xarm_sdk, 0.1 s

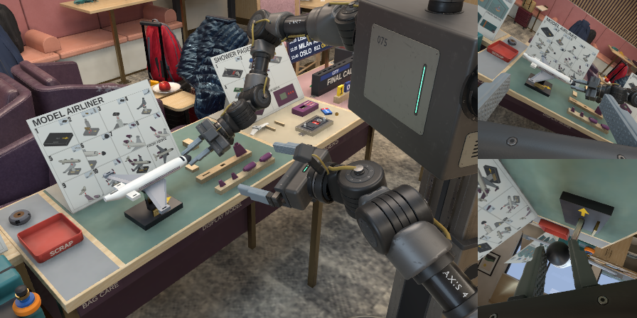R 510 -418 119, 86 13 -49, -42 71 -56, 27. L 438 54 347, 52 -84 -19, -78 -55 30, 110. Base. Camera 667 705 787, -23 -82 -52, -96 29 -3
right.set_servo_cartesian([509.9, -418.0, 118.7, -130.9, 42.2, -111.4])
right.set_gripper_position(212)
left.set_servo_cartesian([437.5, 53.8, 346.6, 122.4, -69.4, 0.9])
left.set_gripper_position(850)
base.move(0.0, 0.0, 0.0)

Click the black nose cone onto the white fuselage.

right.set_servo_cartesian([507.5, -419.6, 117.5, -130.9, 42.3, -111.1])
right.set_gripper_position(0)
left.set_servo_cartesian([439.7, 54.6, 345.8, 122.3, -69.3, 1.0])
base.move(0.1, 0.0, 0.1)
